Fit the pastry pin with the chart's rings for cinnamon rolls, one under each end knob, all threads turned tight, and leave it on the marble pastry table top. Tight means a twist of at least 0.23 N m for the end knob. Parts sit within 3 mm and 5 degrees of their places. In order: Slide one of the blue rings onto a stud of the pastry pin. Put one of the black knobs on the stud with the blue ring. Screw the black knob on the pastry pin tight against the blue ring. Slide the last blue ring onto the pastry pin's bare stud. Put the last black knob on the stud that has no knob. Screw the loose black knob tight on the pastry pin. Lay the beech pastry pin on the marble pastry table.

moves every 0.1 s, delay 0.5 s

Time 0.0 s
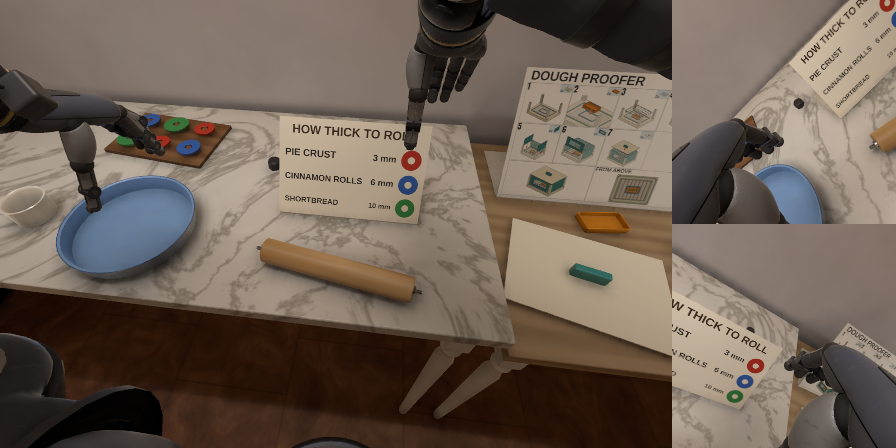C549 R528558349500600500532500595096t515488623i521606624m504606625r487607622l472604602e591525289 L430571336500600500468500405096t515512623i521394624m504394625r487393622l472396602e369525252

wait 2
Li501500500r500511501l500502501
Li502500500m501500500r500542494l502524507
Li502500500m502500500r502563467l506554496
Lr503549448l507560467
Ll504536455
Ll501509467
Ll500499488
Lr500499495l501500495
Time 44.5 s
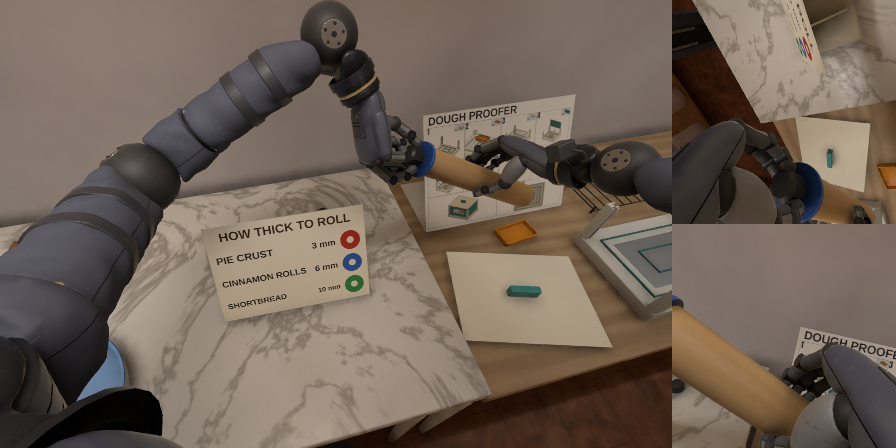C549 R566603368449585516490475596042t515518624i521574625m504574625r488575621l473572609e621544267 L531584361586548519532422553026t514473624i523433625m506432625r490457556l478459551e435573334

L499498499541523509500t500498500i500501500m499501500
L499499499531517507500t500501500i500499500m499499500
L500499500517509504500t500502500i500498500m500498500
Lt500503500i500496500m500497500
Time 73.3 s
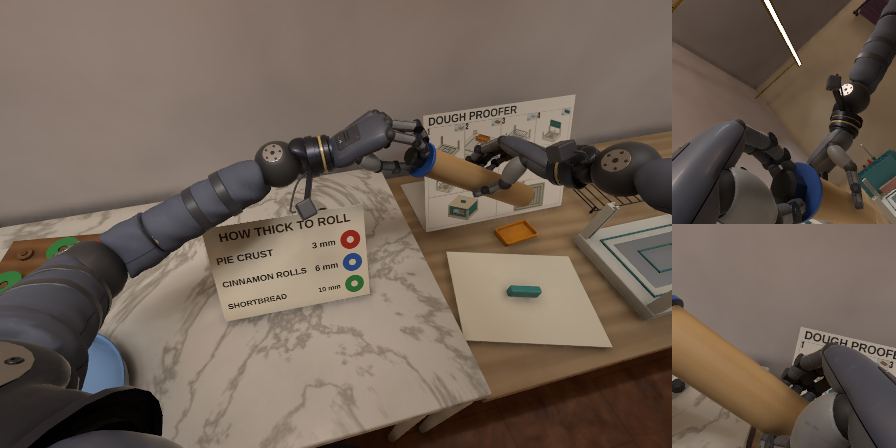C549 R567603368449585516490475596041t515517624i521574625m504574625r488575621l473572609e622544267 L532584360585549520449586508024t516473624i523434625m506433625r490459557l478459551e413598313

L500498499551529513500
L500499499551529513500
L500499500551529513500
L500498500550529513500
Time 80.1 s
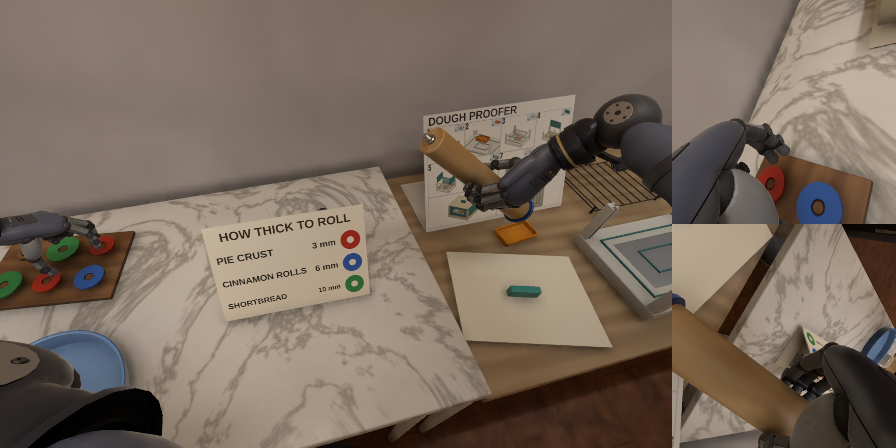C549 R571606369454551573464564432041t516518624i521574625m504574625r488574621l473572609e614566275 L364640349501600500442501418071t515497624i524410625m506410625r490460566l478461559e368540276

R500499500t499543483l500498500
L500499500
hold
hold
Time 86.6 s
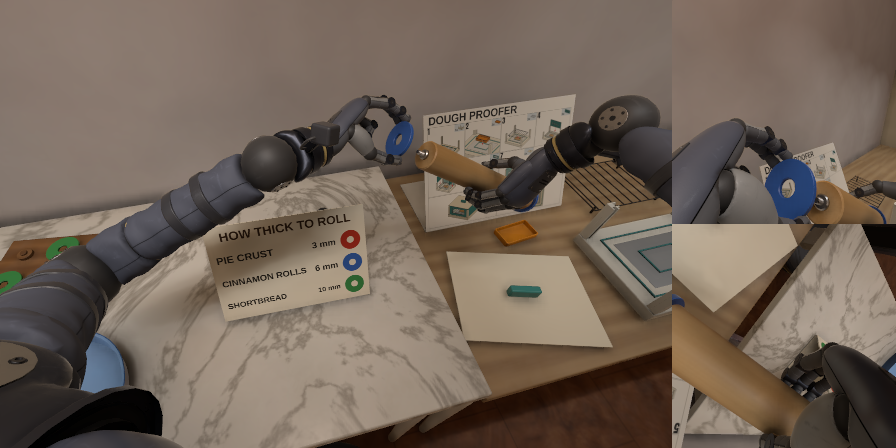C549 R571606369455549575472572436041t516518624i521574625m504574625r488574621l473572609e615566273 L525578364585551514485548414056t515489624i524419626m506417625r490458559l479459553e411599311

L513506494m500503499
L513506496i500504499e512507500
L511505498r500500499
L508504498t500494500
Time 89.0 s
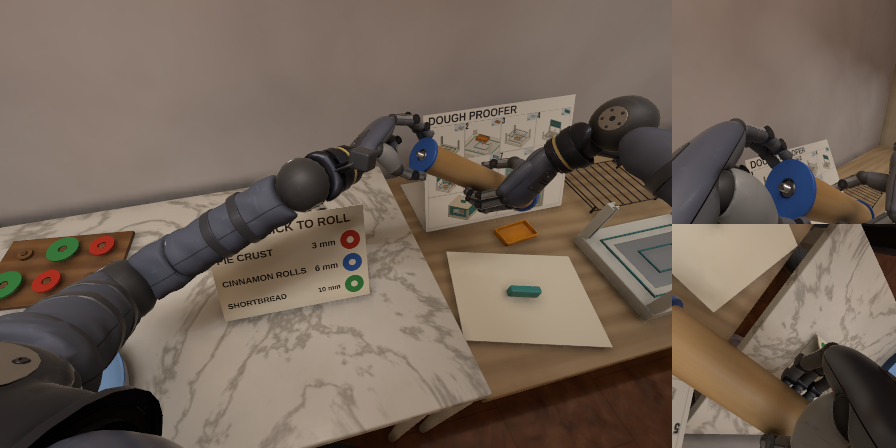C549 R571606369455549575472572436041t515518624i521574625m504574625r488575621l473573609e615566273 L536584362585550515486549414057t515490625i524419625m506417625r490458560l478459554e421606310

Lr500502503
L497498499r500500502l500500502
L492495498r500500502
L484493498501501502500t500494500i500508500m500508500l501502503
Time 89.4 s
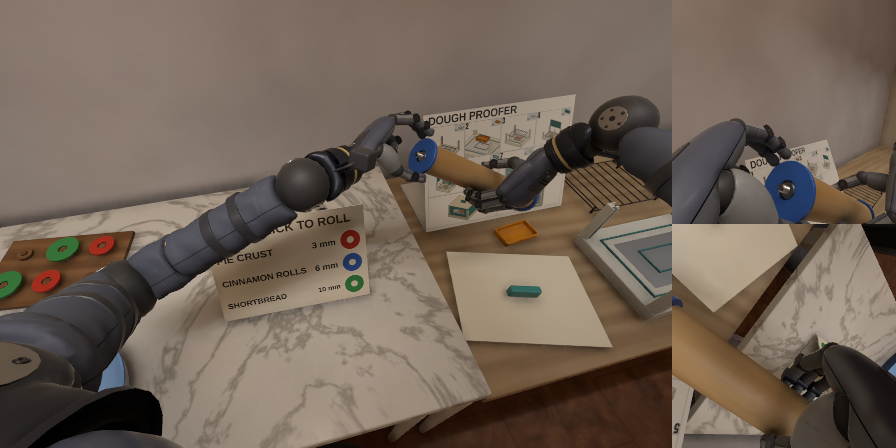C549 R571606369455549575472572436041t515518624i521574625m504574625r488575621l473573609e615566273 L536584362585550515486549414066t515494625i524414625m506412625r490458560l478459554e422606310

Rt500543484r500494499l500497500 L473494501503502505500t500489500i500512500m500512500
L466502507506505510500t500489500i500511500m500512500
L465518517509508516500t500492500i500505500m500505500
L469530524510511519500t500498500i500503500m500503500
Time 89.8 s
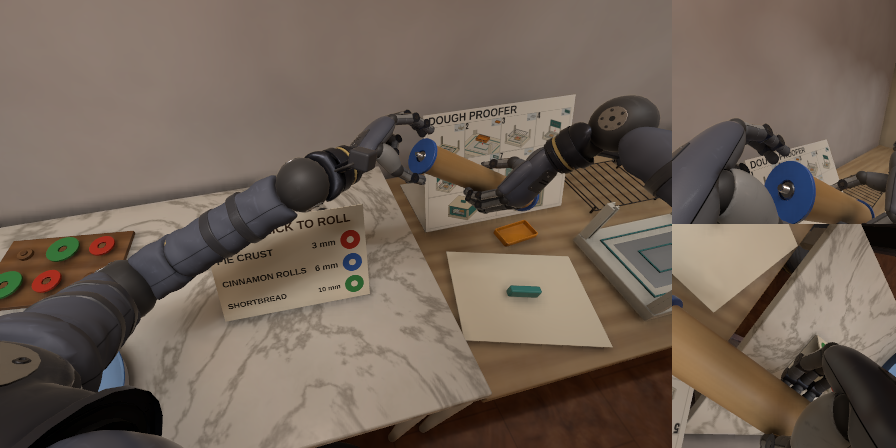C549 R571606369455549575472572436041t515518624i521574625m504574625r488575621l473573609e615566273 L536584362585550515486549414071t515496625i524411625m506410625r490460564l478459557e421606310

L474534526510513521500t500498500m500501500
L478532524509513520500t500497499i499503499m500503499r500500499l500500499
L482527520507512517500t500498500i499500500m500500499r500499500l500499500
L486523516506510515500i500499500m500499500r500499500
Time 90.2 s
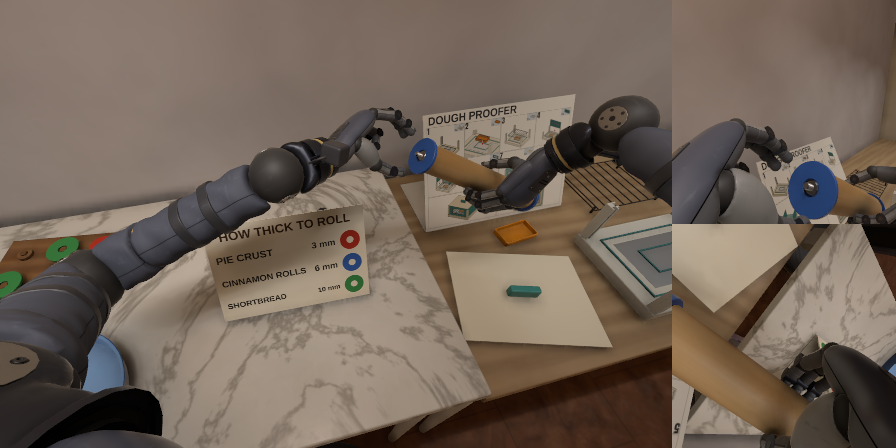C549 R571606369455549575472572436041t515518624i521574625m504574625r488575622l473573609e615566273 L526583363582556514479552417050t515487625i524422625m506421626r490460566l479461560e409598311

L487521514505510514500r500500501
L488522514504510514500e508489509
L489522515504511514500e511509506
L490525513503512514500r500500499e514517506
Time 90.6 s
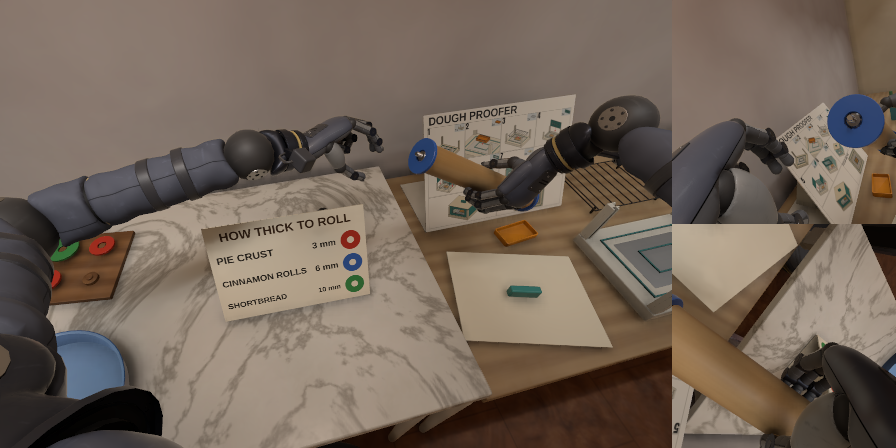C549 R571606369455549575472572436041t515518624i521574625m504574625r488575622l473573609e615566272 L514597373565575511450553431043t515483624i524425625m506425625r490460566l479461560e398576316

L488530517503515517500l500501500
L485536521503518520500
L485541522502519520500
L486543522501518519500
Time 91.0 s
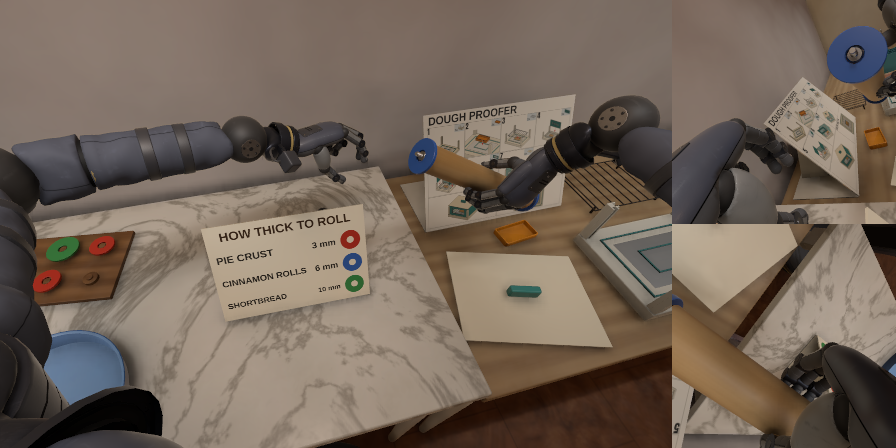C549 R571606369455549575472572436041t515518624i521574625m504574625r488575622l473573609e615566273 L507608381547588509429544445043t515482625i524424625m506424625r490460567l479460560e401566322

L488542518500516517500
L490538514500513513500
L493529509500509509500
L497518504500505506500
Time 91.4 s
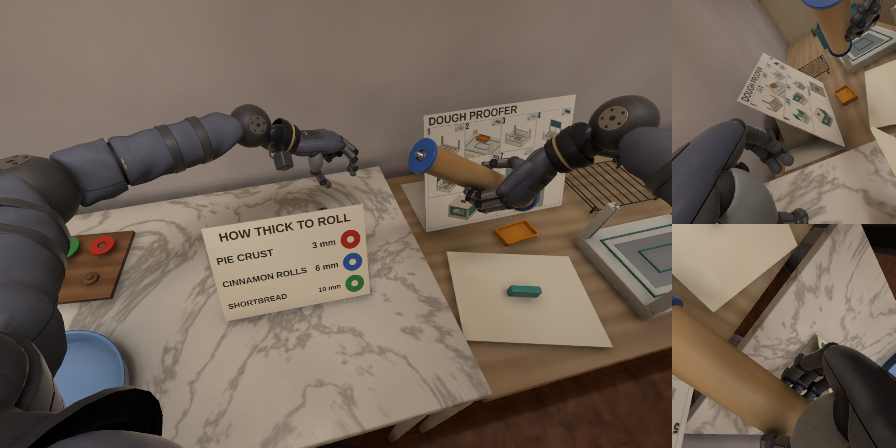C549 R571606369455549575472572436041t515518624i521574625m504574625r488575622l473573609e616566273 L501620388528596504412528463043t515482625i524424625m506424625r490460566l479461560e408570325

L499508501
Rt501543484
L499500499
hold
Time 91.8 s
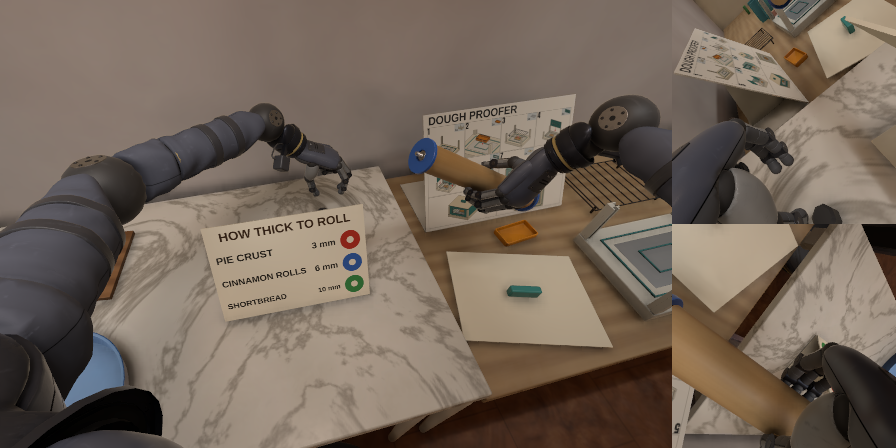C549 R571606368455549575472572436041t515518624i521574625m504574625r488575622l473573609e615565272 L495640396504600500401504487043t515482625i524424625m506424625r490460566l479461560e428576331

hold
L499502499
L497505499
L495510498e500501500
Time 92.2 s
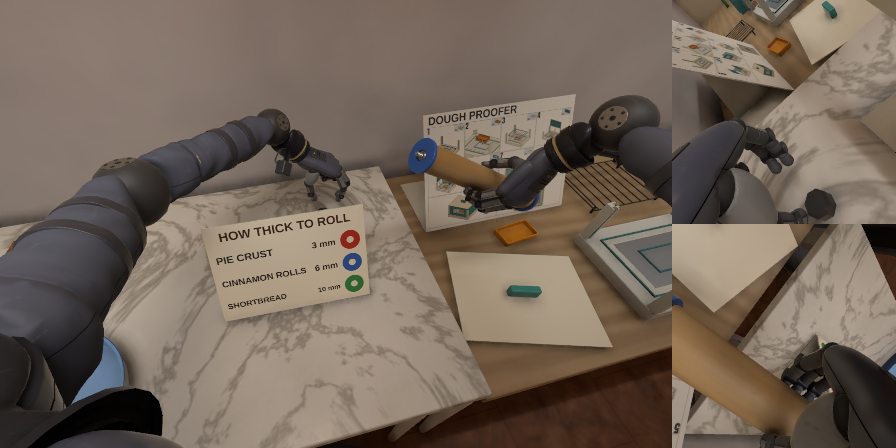C549 R571606369455549575472572436041t515518624i521574625m504574625r488575622l473573609e615566273 L494643397500600500401500490043t515482625i524424625m506424625r490460566l479461560e431577332

L495514497500501500500
L496519497
L498523498
L499521499
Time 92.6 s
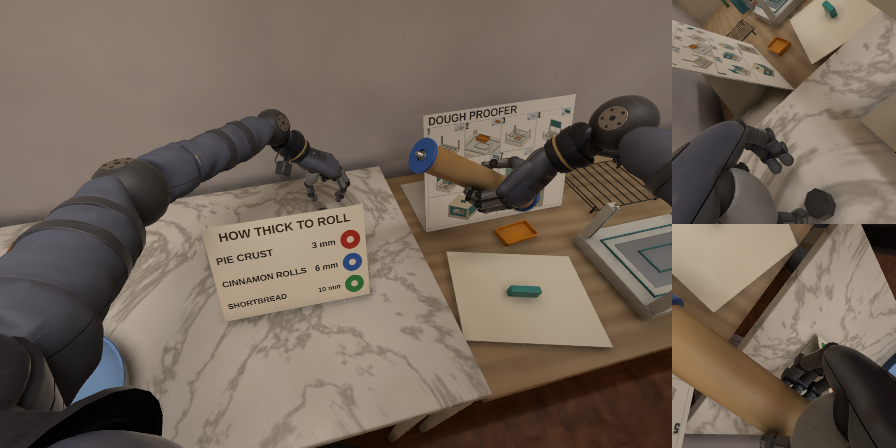C549 R571606369455549575472572436041t515518624i521574625m504574625r488575622l473573609e615566273 L494644397500600500401500490043t515482625i524424625m506424625r490460566l479461560e431577332

L499516499
L500511499
L499507500t500496500i500503500m500503500
L500503500t500494500i500504500m500505500
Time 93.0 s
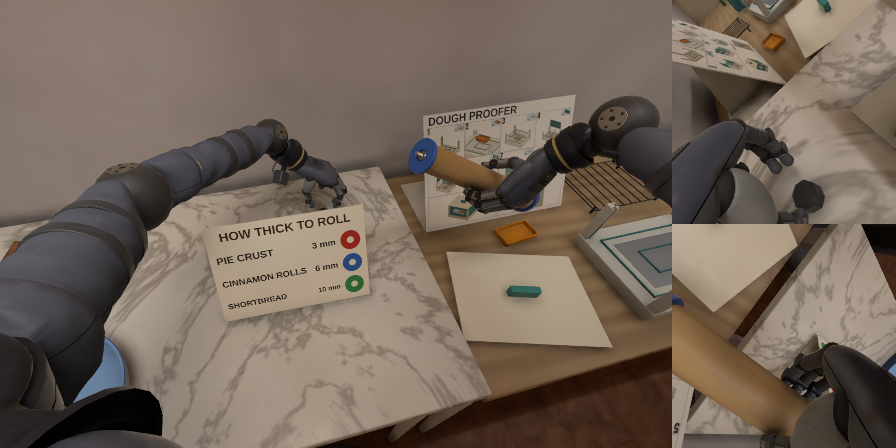C549 R571606369455549575472572436041t515518624i521574625m504574625r488575622l473573609e615566273 L493650396500600500400500491043t515482625i524424625m506424625r490460566l479461560e431579331

Lt500494500i500504500m500505500
Lt500495500i500504500m500505500
Lt500496500i500504500m500505500
Li500504500
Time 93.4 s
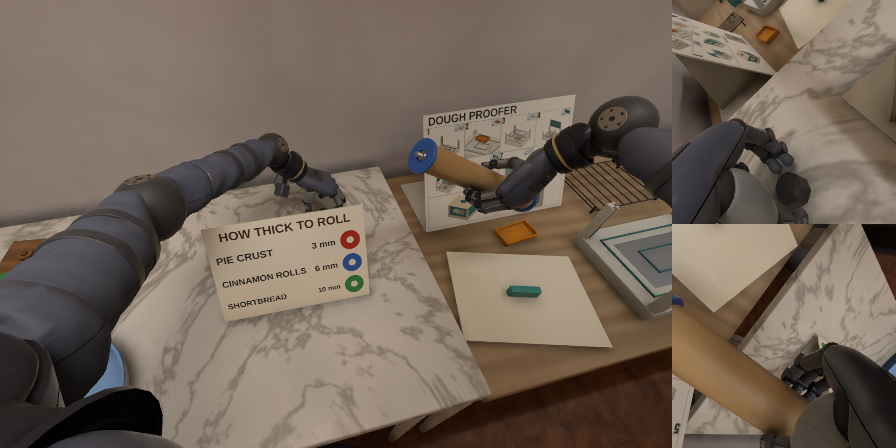C549 R571606369455549575472572436041t515518624i521574625m504574625r488575622l473573609e615566273 L492658396500600500400500491043t515482625i524424625m506424625r490460566l479461560e435583330

L499500499500501500500t500495499i500501500m500502499
Lt501485496i499504499m500506498r500500498l501499498
Lt502479494i499507498m500509497r500500497
L500499500t501484495i499506498m500507497r500500497l501500497
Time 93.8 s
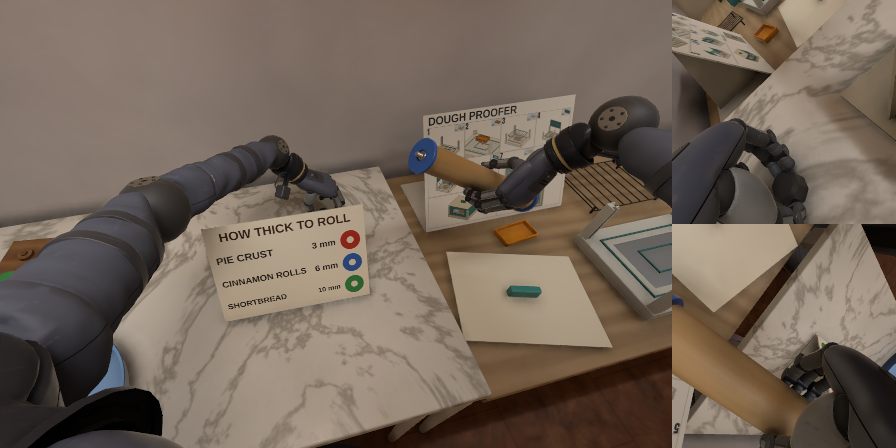C549 R571606369455549575472572436041t515518624i521574625m504574625r488575622l473573609e615566273 L492659396500600500400500491031t515476625i524429625m506430625r490460566l479461560e436584330

L500494500t500486496i499507498m500509497r500500497l500500497
L500488500t500492498i500504499m500506498r500500497
L499478500501497498500r500500497l500500498
L500468500501494495500r500500497l501499498
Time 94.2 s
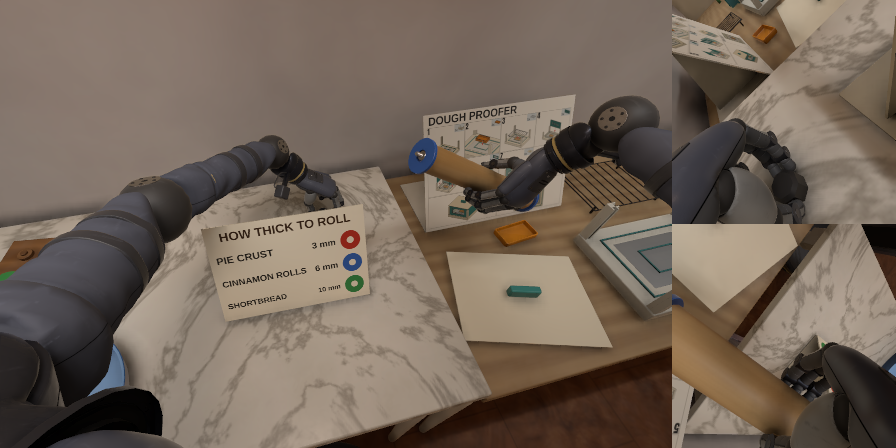C549 R571606369455549575472572436041t515518624i521574625m504574625r488575622l473573609e615566273 L492659396500600500400500491027t515473624i524432625m506431625r490460565l479461559e436584330

L501457501501485491500l501499498e460484495
L502451500500475488500t500491498r500499498l500499498e453480492
L503452498499470487500t500490497m500507498l500500498e455477490
L504455496497470486500t500489497r499499498l500499498e463476490
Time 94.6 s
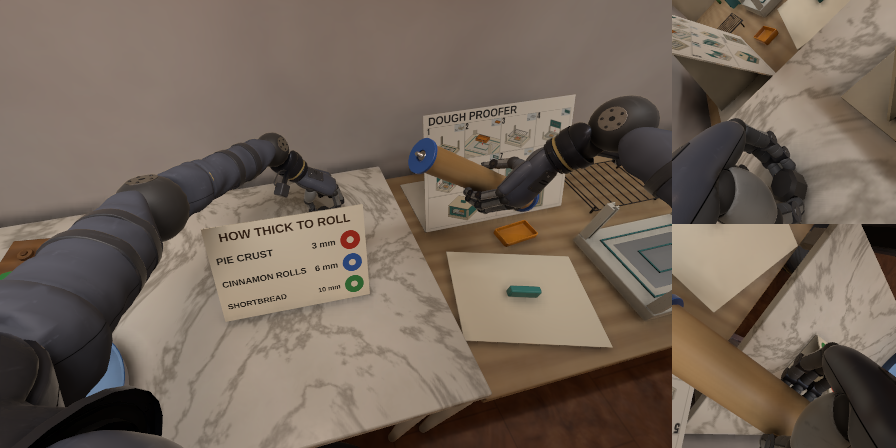C549 R571606369455549575472572436041t515518624i521574625m504574625r488575622l473573609e615566273 L492657396500600500400500491026t516472624i524432625m506431625r490460561l479461556e435583330

L505460494496472486500t500488497i499505499m500508498r499499499l500499499
L505467493495475488500t500486496i499506499m499509497e479483493
L505471493494476489500t500485496i499507499r500498499e484494492
L505471492493475488500i499506499e487507490
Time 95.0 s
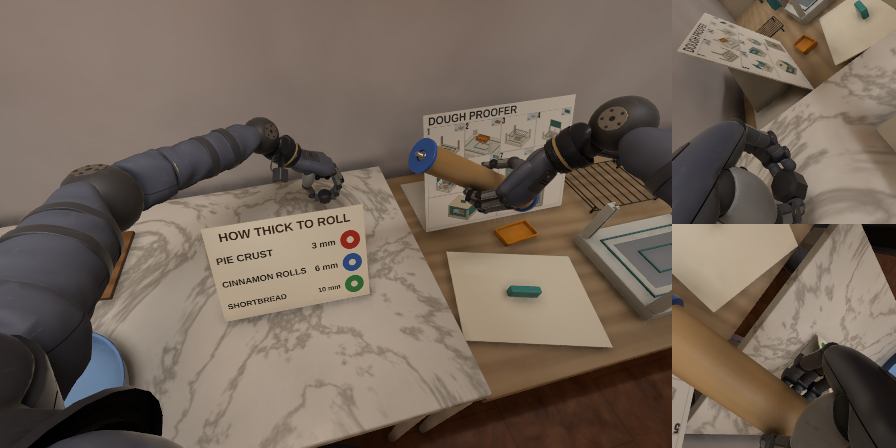C549 R571606368455549575472572436041t515518624i521574625m504574625r488575622l473573609e615566273 L493640397511599503405511470026t516472624i524432625m506431625r491460558l479459553e419576328

L505470491491474487500t500486497e490518488
L504468490490472486500t500487497i499505499m500508498e494523489
Rt502543484r500494499 L505465487488470485500t500489497i499504499m500507498e498517493
L507464484486468484500t500490497i499503499m501506498
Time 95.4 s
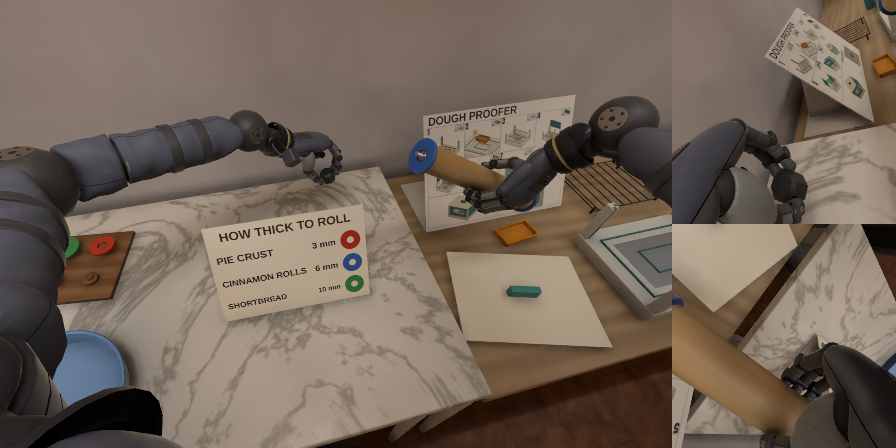C549 R571606369455549575472572436041t515518624i521574625m504574625r488575622l473573609e615566273 L495623395527596506429525435025t516472624i524432625m506431625r490458557l479459551e406567325

L508465482484468483500t499492498m501505498
L509467479482469482500i500503499
L510468477480470482500t499491498m500506498
L512469474478472482500t500489497i500504499
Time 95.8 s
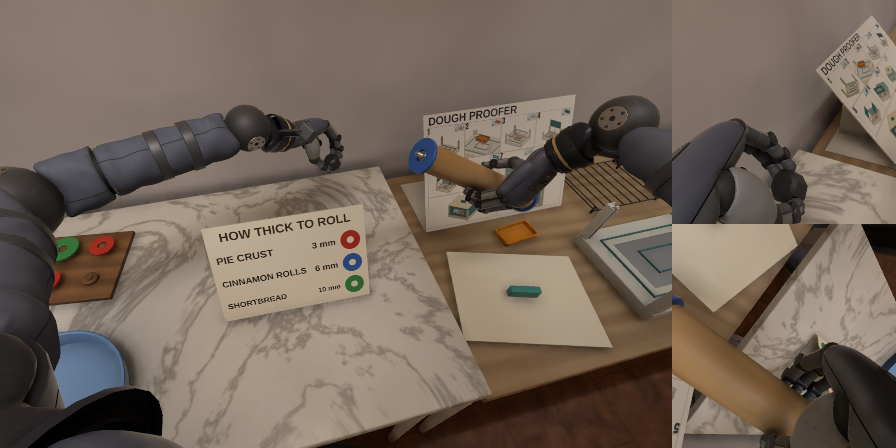C549 R571606369455549575472572436041t515518624i521574625m504574625r488575622l473573609e616566273 L498608391544589508469524408025t515472624i524433625m506432625r490457556l478458551e402574320

L513471471477473482500t500488497m499507498e523498514
L516473468476475482500e524494515
L519476465476477482500t501488497e526493515
L522480464476480483500e530498514
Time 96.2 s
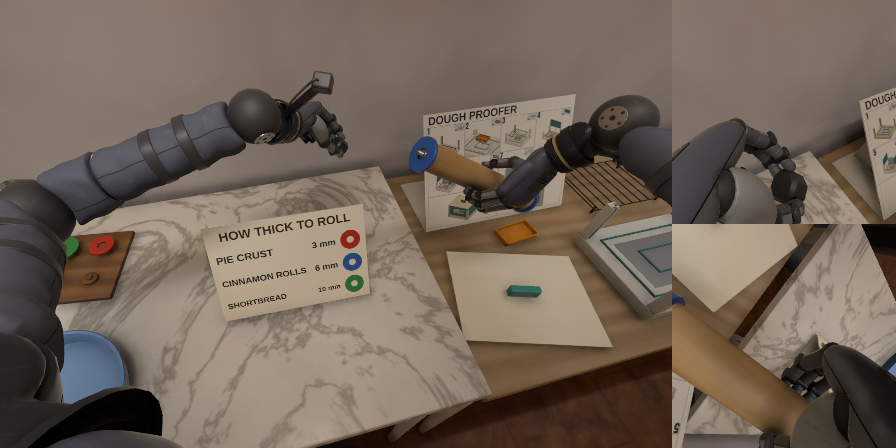C549 R571606369455549575472572436041t516518624i521574625m504574625r488575622l473572609e615566273 L502595384559580512512506401026t515473624i523432625m507431625r490457556l478458551e404576321

L525488468478484485500e533505511
L526497475482488488500e531507508
L521503486488492493500e522506505
L514504494493496496500
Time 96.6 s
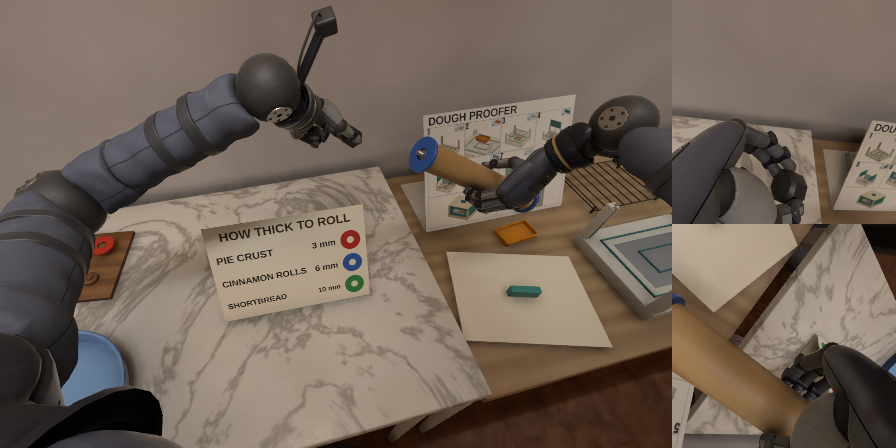C549 R571606369455549575472572436041t516518624i521574625m504574625r488575622l473572609e615566273 L507582372574566515546468417026t515473624i524433625m506431625r490457556l478458551e413576326

L507502498
L501501499499500499500
hold
hold
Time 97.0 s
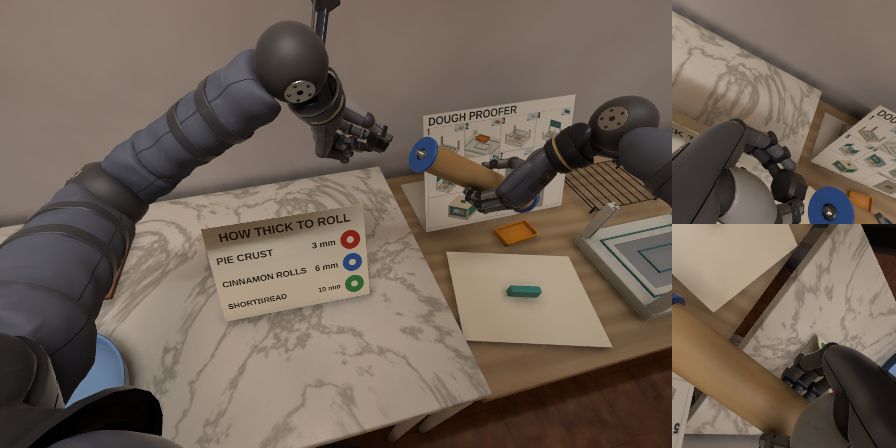C549 R571606369455549575472572436041t516518624i521574625m504574625r488575622l473572609e615566273 L517576360583554517553435445025t515472624i524433625m506431625r490457556l478458551e425577330

hold
L502500500
L505501501
L509502503500501500500
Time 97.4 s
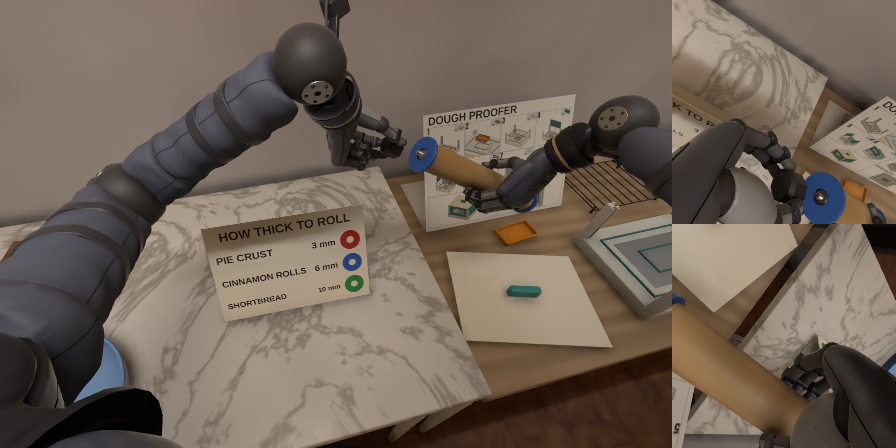C549 R571606369455549575472572436041t516518624i521574625m504574625r488575622l473572609e615566273 L521577358584552517553430452025t515472624i524433625m506431625r490457556l478458551e429578331

L512503504
Rt500543484i499477494 L514504504499501500500
L513505504
L511505503
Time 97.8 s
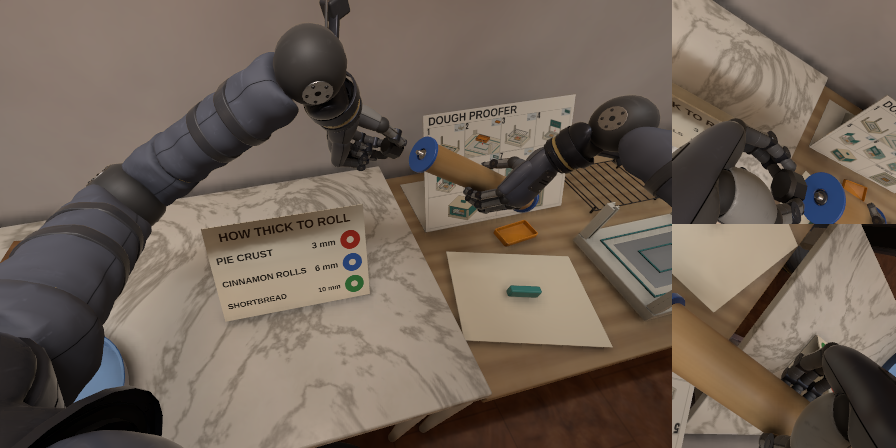C549 R571606369455549575472572436041t516518624i521574625m504574625r488575622l473572609e615566273 L522577359584551517553430452025t515472624i524433625m506431625r490457556l478458551e429578331

L509504501
L507503500
L504502500
L502501500
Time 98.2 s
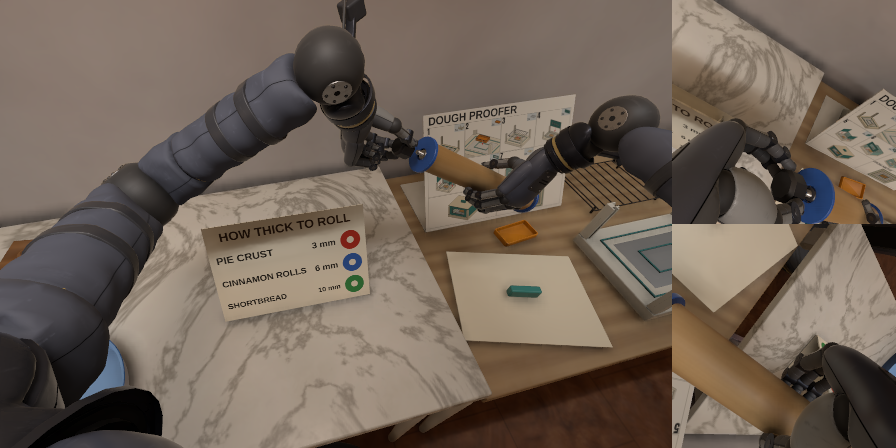C549 R571606369455549575472572436041t516518624i521574625m504574625r488575622l473572609e615566273 L527579360584552515552429452025t515472624i524433625m506431625r490457556l478458551e433579332

hold
Lt500489497i499504499
Lt500491498i499503499
Lt499493499i499502500m501506498
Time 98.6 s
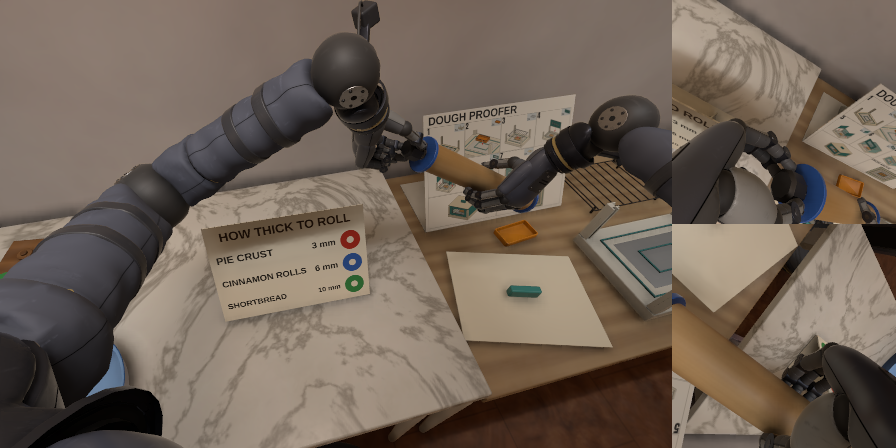C549 R571606369455549575472572436041t516518624i521574625m504574625r488575622l473572609e615566273 L531581361584552515552429452025t515472624i524433625m506431625r490457556l478458551e437579332

L500500499
L502500500
hold
L501500499502501500500t500494499i500501500m500504499
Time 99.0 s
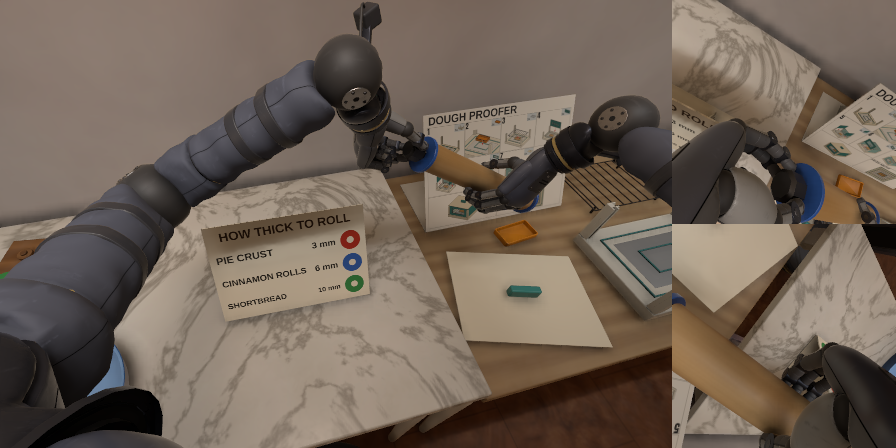C549 R571606369455549575472572436041t516518624i521574625m504574625r488575622l473572609e615566273 L531581362584552515552429452025t515472624i524433625m506431625r490457556l478458551e437580332

L501500499512507502500t500495499r500501501l500500501
L501500499523514504500m500503499r500501502
Rt499543484 L500500498536522507500t500496499r500501503l500501502e471499495
L499501498546528509500l501501502
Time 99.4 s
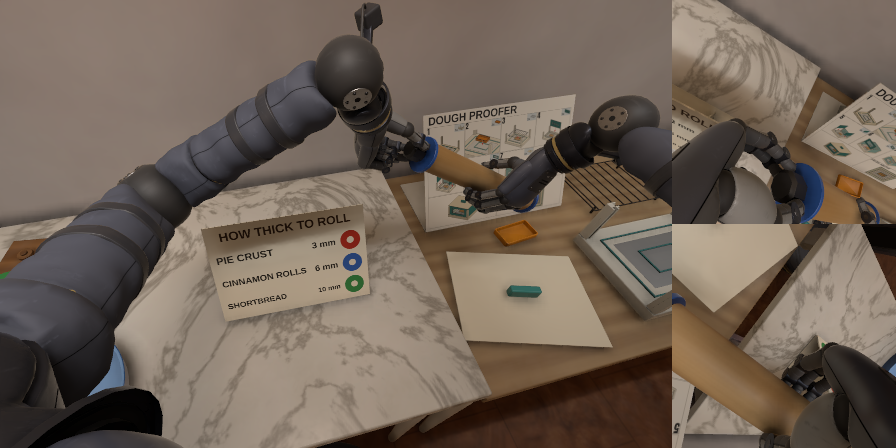C549 R571606369455549575472572436041t516518624i521574625m504574625r488575622l473572609e615566273 L532581362584552515552429452026t515473625i523433625m507432625r490457556l478458551e438580332

L499501498550531509500i500501500
L499501498550531509500t499494499m500504499e457502483
L500501498551531509500t499492498i499502499r500500499l500500499
L500501498551531509500m500505498e465498483
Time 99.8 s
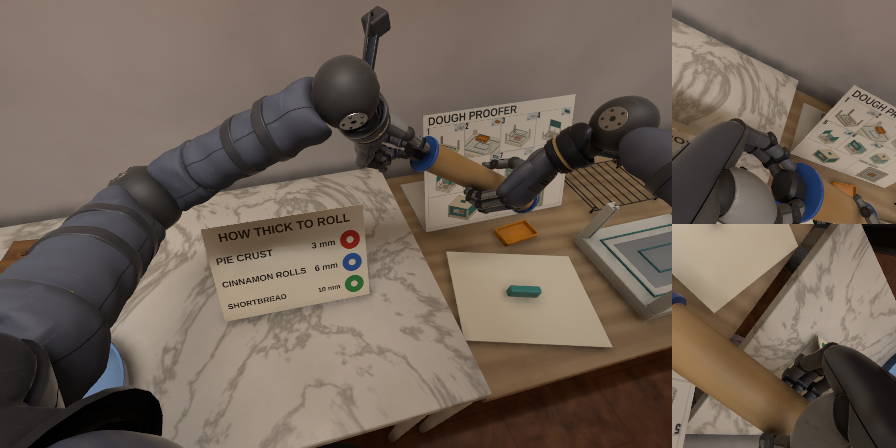C549 R571606369455549575472572436041t516518624i521575625m504574625r488575622l473572609e615566273 L532581362584551515546445430026t515473625i524432625m507431625r490458558l478459552e434580331

L500501499551531509500r500499498l500499499
L499501499551531509500t500491498i500503499m500506498l500499499
L499502499550531509500t500488497i500505499m499507498l500499499
L499503500550531510500t500486497m499508498r499499499l500500499
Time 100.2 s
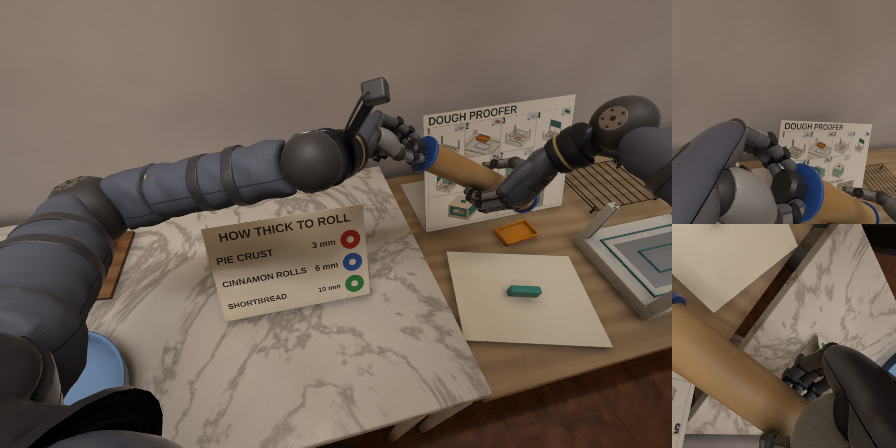C549 R571606369455549575472572436041t516518624i521575625m504574625r488575622l473572609e616566273 L532581362584552515509515401026t515473625i524432625m507431625r490458559l479459554e418580326

L499502501550531510500
L499502502550531509500r500500499l500500499
L500501502550531509500t499489497m500507498
L501500502550531509500t499491497i499503499m501506498
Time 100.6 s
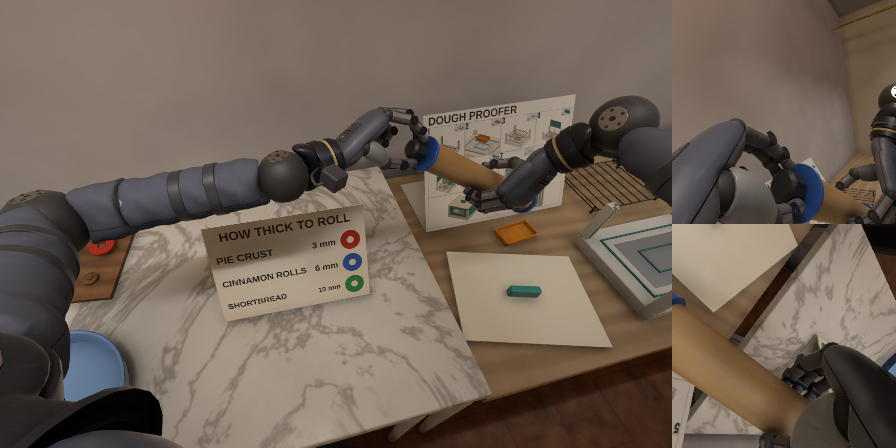C549 R571606369455549575472572436041t516518624i521574625m504574625r488575622l473572609e615566273 L532582361584552515465575444026t515473624i523433625m507432625r490457557l478459552e406580320

Rt498542484 L501499501550532509500t499493498m501505498
L501499501550532510500i500502500m500505499
L501498501551531510500t499490498i500503500m500506499
L501497501551531509500t500487497i499505499m500508498
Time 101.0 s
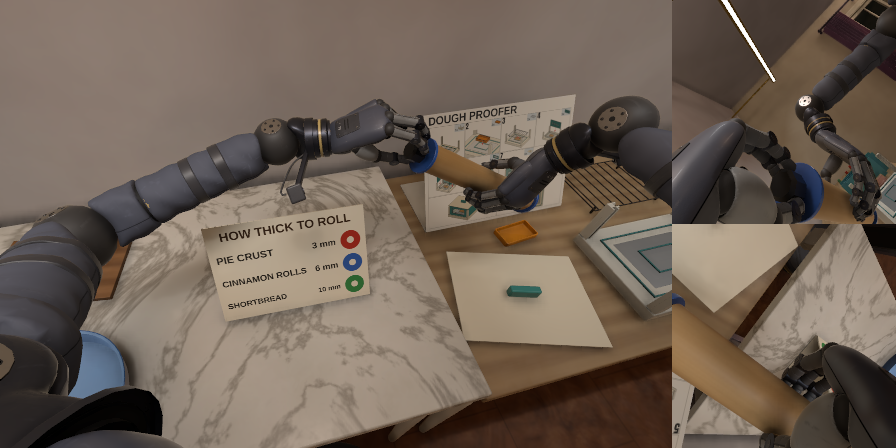C549 R571606369455549575473572436041t516518624i521574625m504574625r488575622l473573609e616566273 L531583361584552516446580527025t516472624i524433625m506432625r490457556l478458551e411587320

L501497501550531510500i499504499
L502497500550531510500t499490497m500506498
L502497500551531510500t499491498i500503499
L502497499551531510500t499492498i500502499m500505498
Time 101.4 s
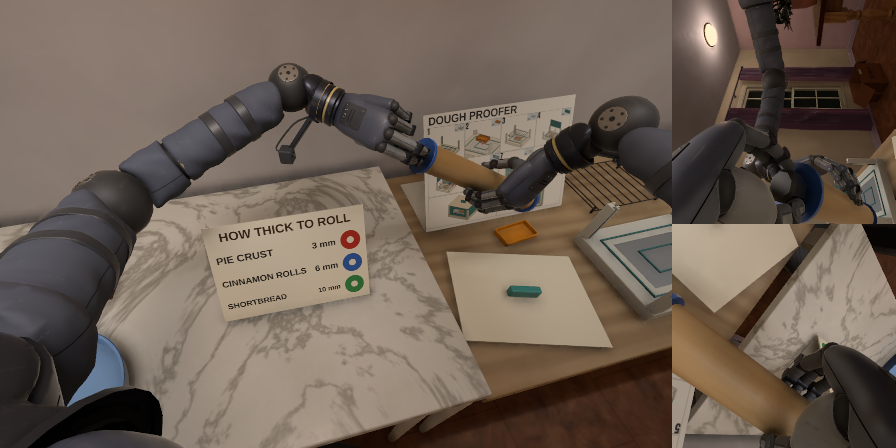C549 R571606369456549575473572436041t515518624i521574625m504574625r488575622l473573609e615566272 L531583362584552515467526591026t515473624i524433625m506432625r490457556l478458551e424580329

L502497499551531510500
L502497499550531509500t499491498m500506498
L501498499550531509500t499488497i499504499m500507498
L501498499550530510500t499487497m500508498
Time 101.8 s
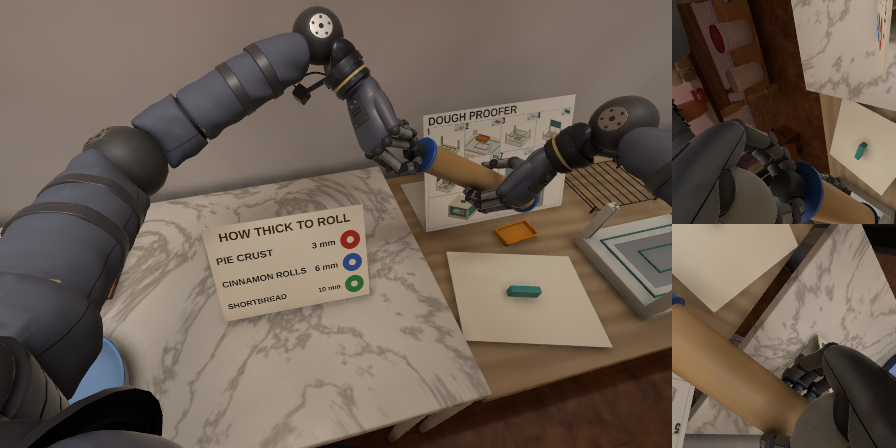C549 R571606369456549575472572436041t515518624i521574625m504574625r488575622l473573609e615566273 L531582362584551515512454588025t515473624i523433625m506432625r490457556l478458551e433567335

L501498498550530510500i499505499
L501499498549530509500
L501499498541525507500t500488497
L501499499531519505500
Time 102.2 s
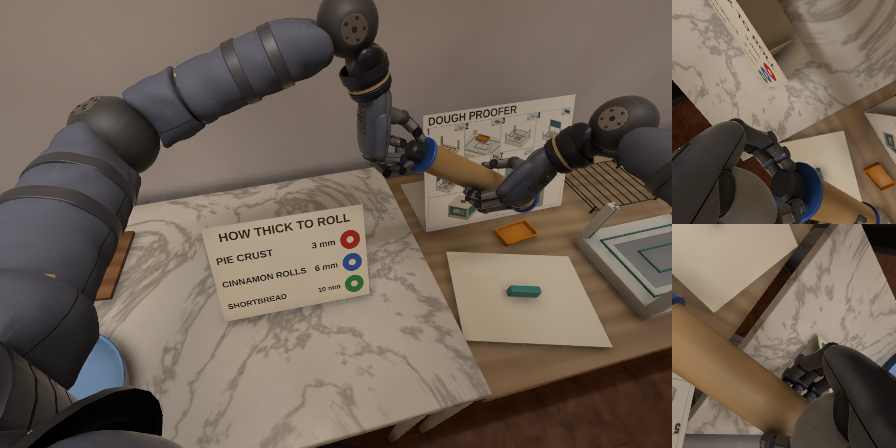C549 R571606369455549575472572436041t515518624i521574625m504574625r488575622l473573609e615566273 L532582362584551515548415521025t515473624i524433625m506432625r490457556l478458551e433558337

L500500499517510503500t500490498i500503500m500507498
L500500499506503501500
Lt500491498
Lt499492498i499502499m500505498
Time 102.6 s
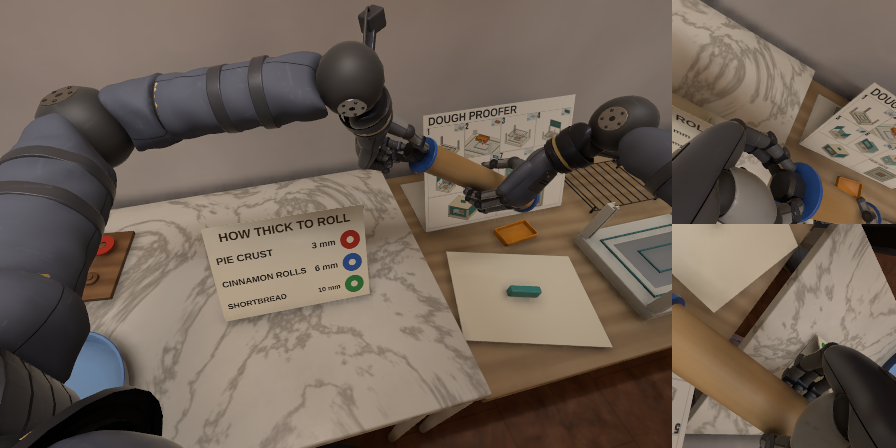C549 R571606369455549575472572436041t515518624i521574625m504574625r488575622l473573609e615566273 L532582362584552515549437440025t515472624i524433625m506432625r490457556l478458551e427554336

Lt499494499i499501500
Lt499496499m500503499
L500500500t500498500i500501500m500501500
L500500500497499500500t500501500i501500500m500499500
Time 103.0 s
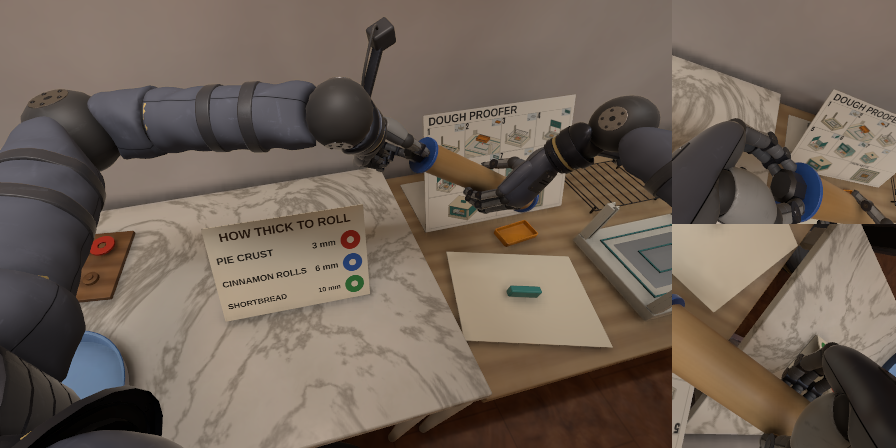C549 R571606369455549575472572436041t515518624i521574625m504574625r488575622l473573609e615566273 L532581361584552515542454422025t515473624i524433625m506432625r490457556l478458551e424555334

L500500500488493498500t500502500i501498500m500498500
L500500499478486495500t500503500i500496500m500497500
L500500499466479493500t500504500i500495500m500496500
L499500500457473492500t500506500i500495500m500494500r500501502l501502504e515499504
L499500500453471491500m500497500r500502506l500501503
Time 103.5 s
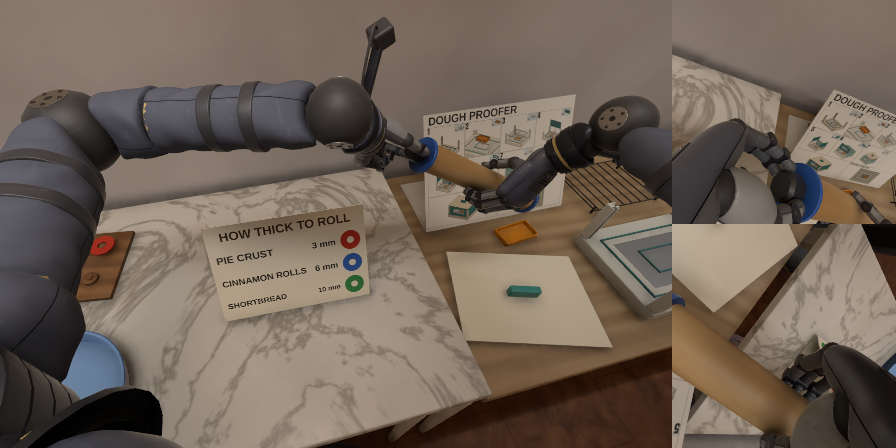C549 R571606369455549575472572436041t515518624i521574625m504574625r488575622l473573609e615566273 L532582362584552515543453423027t515474625i524433625m506431625r490457556l478458551e424555335

L499500499452471491500r500501505l501501505
L499500499452471491500l501501504
L499500499452471490500i499499500r500500502l500500503
L500500499452471490500r500500502l500500502
